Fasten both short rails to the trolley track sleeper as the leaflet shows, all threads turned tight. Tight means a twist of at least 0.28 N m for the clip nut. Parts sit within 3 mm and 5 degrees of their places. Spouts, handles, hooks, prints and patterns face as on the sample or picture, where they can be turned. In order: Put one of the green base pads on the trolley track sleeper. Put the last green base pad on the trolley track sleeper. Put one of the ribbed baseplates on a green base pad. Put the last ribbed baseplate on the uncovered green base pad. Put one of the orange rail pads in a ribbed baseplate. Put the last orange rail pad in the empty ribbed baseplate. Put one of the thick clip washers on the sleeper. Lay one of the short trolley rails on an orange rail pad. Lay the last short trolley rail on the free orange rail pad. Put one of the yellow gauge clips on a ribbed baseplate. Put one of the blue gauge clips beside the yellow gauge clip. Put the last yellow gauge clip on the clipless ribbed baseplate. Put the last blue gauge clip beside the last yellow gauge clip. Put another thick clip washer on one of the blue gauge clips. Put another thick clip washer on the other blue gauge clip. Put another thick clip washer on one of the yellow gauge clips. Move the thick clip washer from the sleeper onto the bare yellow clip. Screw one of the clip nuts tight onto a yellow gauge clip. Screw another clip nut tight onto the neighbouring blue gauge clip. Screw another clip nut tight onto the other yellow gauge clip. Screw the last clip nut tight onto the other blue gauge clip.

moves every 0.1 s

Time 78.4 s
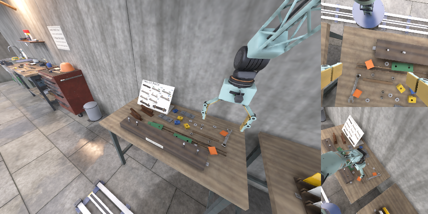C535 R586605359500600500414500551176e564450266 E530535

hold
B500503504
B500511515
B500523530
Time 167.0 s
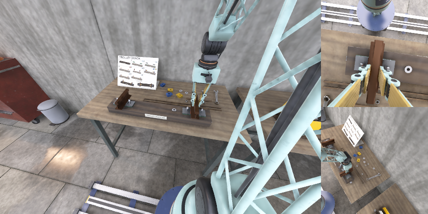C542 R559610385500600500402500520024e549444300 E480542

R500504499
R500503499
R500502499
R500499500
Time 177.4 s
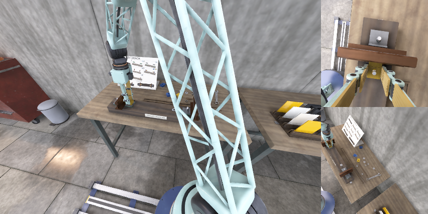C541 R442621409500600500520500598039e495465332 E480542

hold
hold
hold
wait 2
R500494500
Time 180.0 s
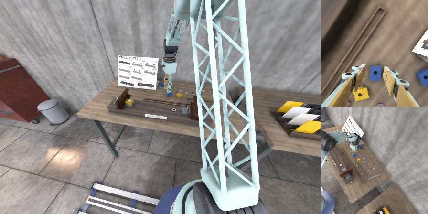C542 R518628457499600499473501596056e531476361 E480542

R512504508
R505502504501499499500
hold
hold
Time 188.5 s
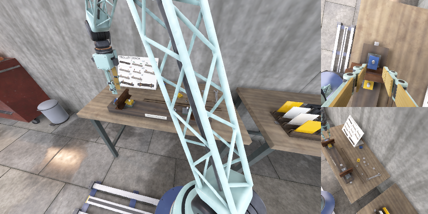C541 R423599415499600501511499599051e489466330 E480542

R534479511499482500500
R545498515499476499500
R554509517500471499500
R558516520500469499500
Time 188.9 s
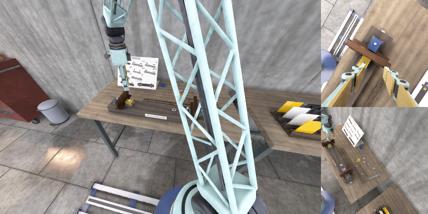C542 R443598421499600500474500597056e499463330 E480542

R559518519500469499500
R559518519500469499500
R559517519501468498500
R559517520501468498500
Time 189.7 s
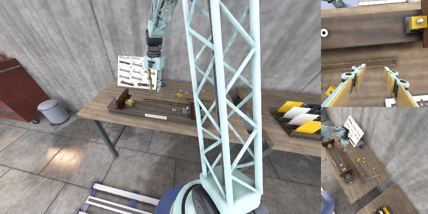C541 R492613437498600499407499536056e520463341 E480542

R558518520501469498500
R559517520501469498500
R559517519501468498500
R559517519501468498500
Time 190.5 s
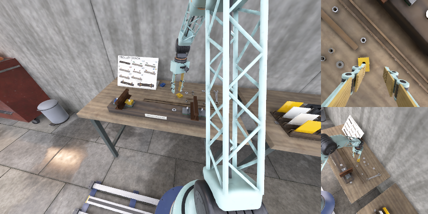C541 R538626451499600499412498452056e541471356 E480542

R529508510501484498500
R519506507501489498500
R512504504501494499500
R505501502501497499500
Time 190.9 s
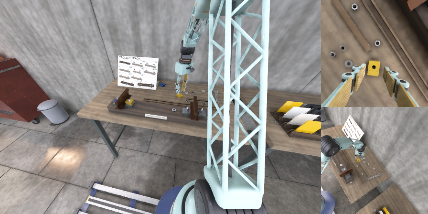C541 R546629454499600500420499441056e546473359 E480542

hold
hold
hold
R500506500
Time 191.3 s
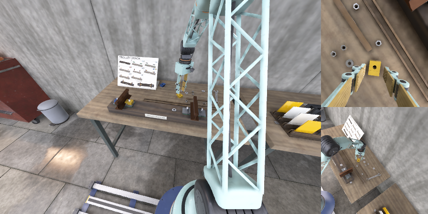C541 R546629454500600500420500440056e546473359 E480542

R500512500
R500519500
R500521500
R500519500
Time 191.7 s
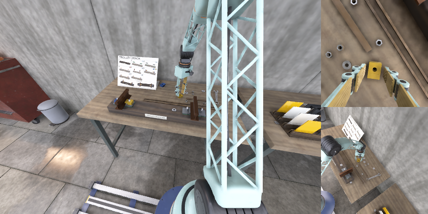C541 R546637454500600500420500440056e545476363 E480542

R500513500
R500506499
hold
hold
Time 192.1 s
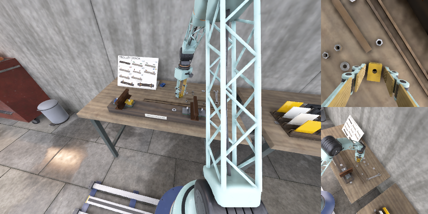C541 R546639454500600500420500440056e546478364 E480542

R500500500500500500460
R500500500500500500460
R500500500500500500460
R500500500500500500460
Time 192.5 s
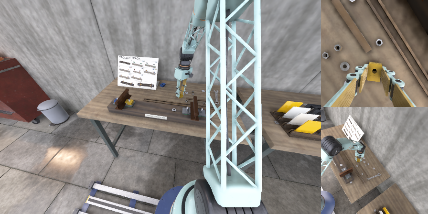C541 R546639454500600500420500440039e546478364 E480542

R500500500500500500490
R500500500500500500490
R500500500500500500490
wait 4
R500494500
R500487499500501500500
R500475495500506500500
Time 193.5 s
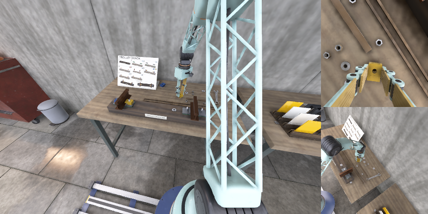C541 R546637454500600500420500440039e545476363 E480542

R500466488500513500500
R500463477500523500500
R501467470499531500500
R501474465499536500500
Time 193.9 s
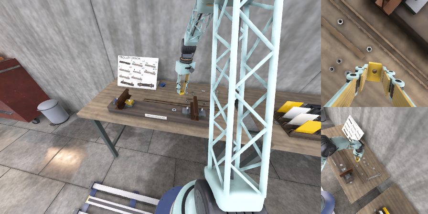C541 R546623445500600501405501468039e545467351 E480542

R501479464498537500500
R501483463498537500500
R501485464498537501500
R501486464498538501500
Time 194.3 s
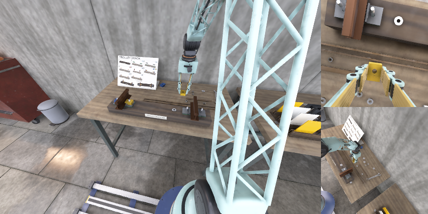C541 R546616430500600501402500522039e546458336 E480542

R501486464499538500500
R501486464498538500500
R501486463498537500500
R501486464498537501500
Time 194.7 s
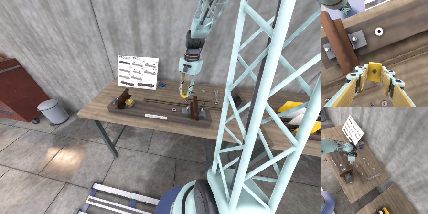C542 R547610415500600501429499570039e545451322 E480542

R501485463498537500500
R501486464499538500500
R501487464499537500500
R501489465498535501500
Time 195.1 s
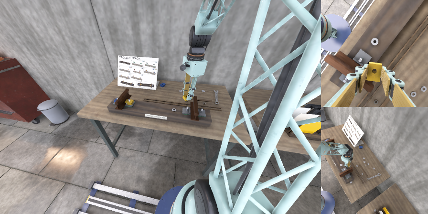C541 R547605400500600502476498597039e546446306 E480542

R501492468498533501500
R501497475498527500500
R501502481498520500500
R500510490498511500500
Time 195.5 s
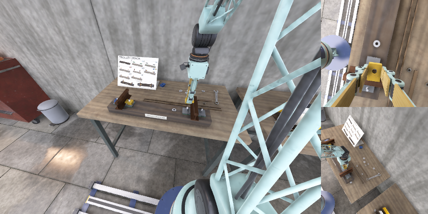C541 R547603389500600501516499599039e546443297 E480542

R500515496499504500500
R500515500
R500511499
R500505500
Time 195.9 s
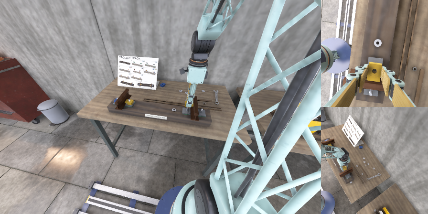C541 R547609387500600500520500598039e546444301 E480542

hold
hold
hold
R500502500
R500505500
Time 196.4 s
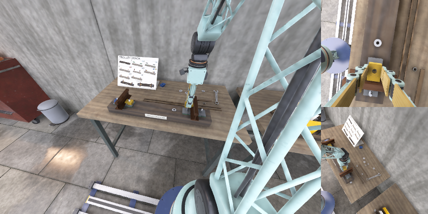C541 R547610388500600500519500598039e546444302 E480542

R500507500
R500508500
R500511500
R500515500
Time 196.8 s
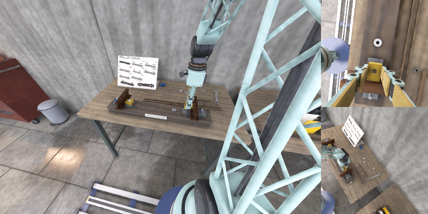C541 R547614388500600500519500598039e546445305 E480542

R500516500
R500514500
R500510500
R500506500
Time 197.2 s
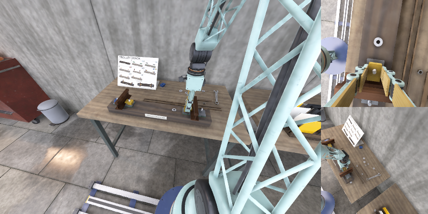C541 R547620388500600500519500598039e546447310 E480542

hold
R500500499
hold
hold
R500501500500500500511
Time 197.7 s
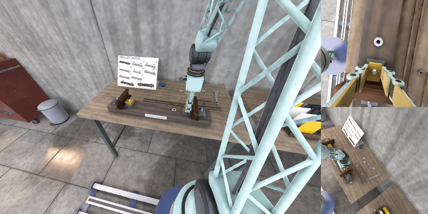C541 R547621388500600500519500598039e546447311 E480542

hold
hold
hold
hold
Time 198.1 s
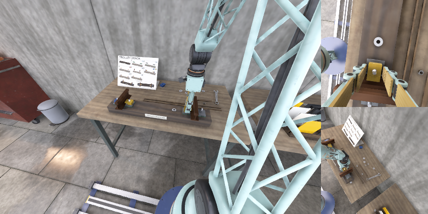C541 R547621388500600500519500598051e546447311 E480542

hold
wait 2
R500493500
R499486501
R498474503
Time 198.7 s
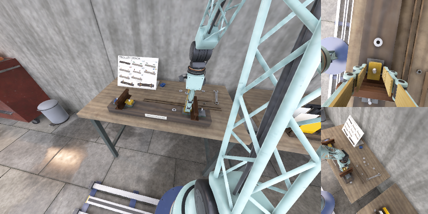C541 R547617388500600500519500598051e546446308 E480542

R497468509500498500505
R493468522500494500500
R487475538499490500500
R482484551499487500500
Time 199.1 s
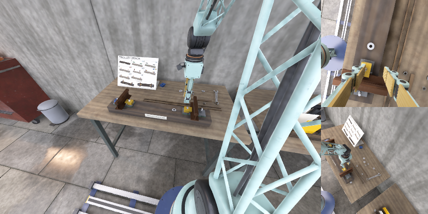C541 R543605399500600500509500600056e545445306 E480542

R480490559500485500500
R479495562500484500500
R479497563501484500500
R479497564501484501500
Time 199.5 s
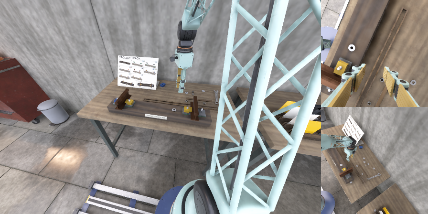C541 R535602424501600498487502599056e541452324 E480542

R478497564502483501500
R478498565502483501500
R478497563502484501500
R478497564502484501500
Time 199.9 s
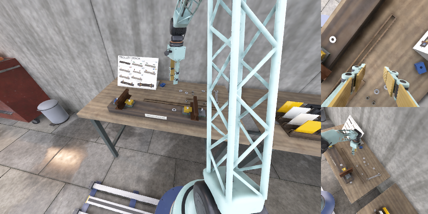C541 R526600450501600497464503593056e537463344 E480542

R478498564503484501500
R478498564503484501500
R479498563503483501500
R478498564502483501500
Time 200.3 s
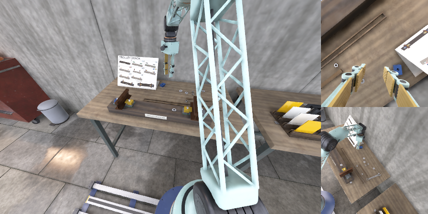C542 R519598473501600498446502584056e532478363 E480542

R479498562503484501500
R481499557503486501500
R484499548503488501500
R487500538502490501500
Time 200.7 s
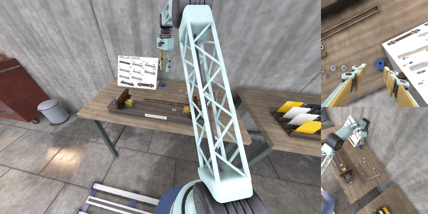C542 R510597498500600498428501570056e527496382 E480542

R490501528502493500500
R494504517502496500500
R497509509
R499522504
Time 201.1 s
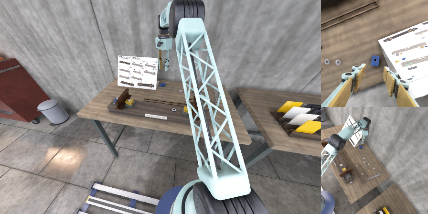C541 R508599505500600499425501566056e525506389 E480542

R499535501
R500547500
R500552500
R500547500
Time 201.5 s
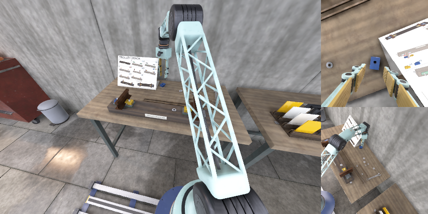C541 R508619505500600499425501566056e525509391 E480542

R500538500
R500525500
R500515500
R500506500
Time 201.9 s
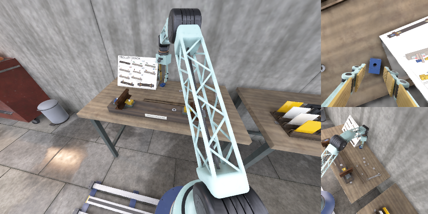C541 R508629504500600499425501566056e525511393 E480542

hold
R500500500
hold
R500501500
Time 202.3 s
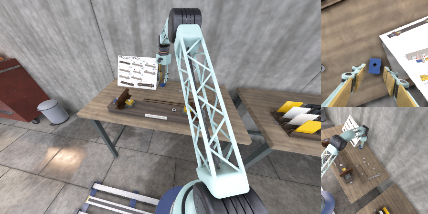C541 R508629505500600500425500566056e525511393 E480542

R500506500
R500512500
R500518500500499500500
R500521500
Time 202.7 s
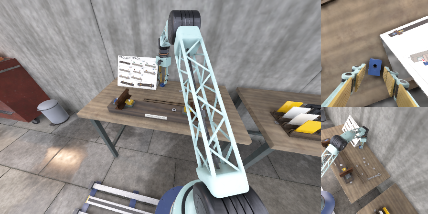C541 R508634505500600499424501565056e525513394 E480542

R500519500
R500513500
R500506500
R500503500
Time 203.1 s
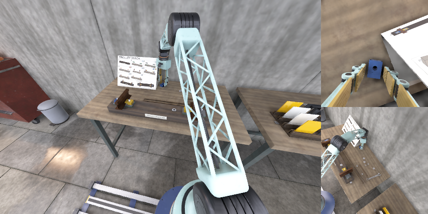C541 R508639505500600500424500565056e525514395 E480542

hold
R499500500500500500460
R500500500500500500460
R500500500500500500460
